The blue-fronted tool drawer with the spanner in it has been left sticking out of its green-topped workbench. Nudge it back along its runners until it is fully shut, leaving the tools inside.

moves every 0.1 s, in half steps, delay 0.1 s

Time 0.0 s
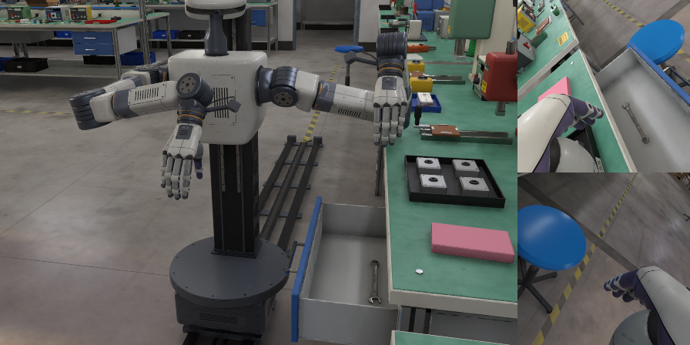C521 R458613522500600500476500403096t515488623i521606624m504606625r487607622l472604602e389581579 L573592546500600500524500597096t515512623i521394624m504394625r487393622l472396602e604599624

hold
B497500496
B491500486
B481500471
B471499456
B463498444
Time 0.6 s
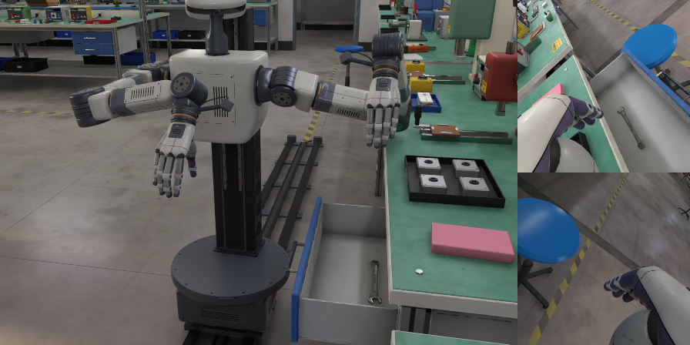C521 R449613530500600500469500405096t515488623i521606624m504606625r487607622l472604602e384581592 L565592545500600500531500595096t515512623i521394624m504394625r487393622l472396602e602599621

B457497435
B453494428
B451491426
B450488424
B453486427
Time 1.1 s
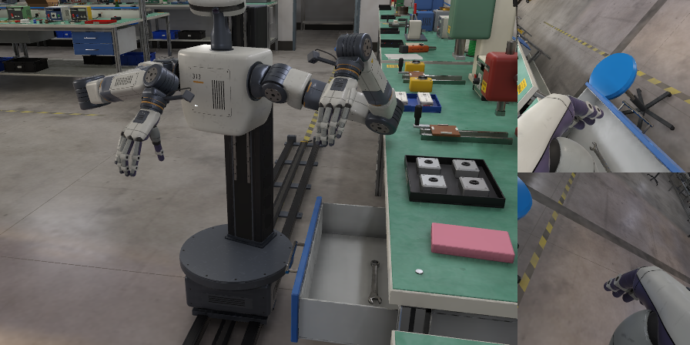C521 R419613565500600500445500416096t515488623i521606624m504606625r487607622l472604602e373581642 L536592550500600500555500584096t515512623i521394624m504394625r487393622l472396602e590599613

B459485433
B465485442
B472487453
B481490466
B490494481
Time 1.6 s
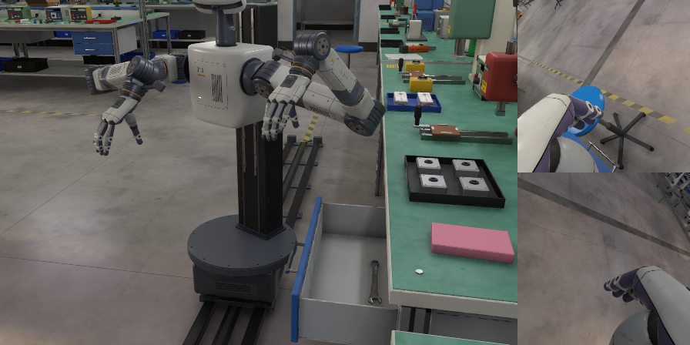C521 R400612598500600500430500429096t515488623i521606624m504606625r487607622l472604602e368581682 L510591560500600500570500571096t515512623i521394624m504394625r487393622l472396602e576599611

hold
hold
hold
hold
hold
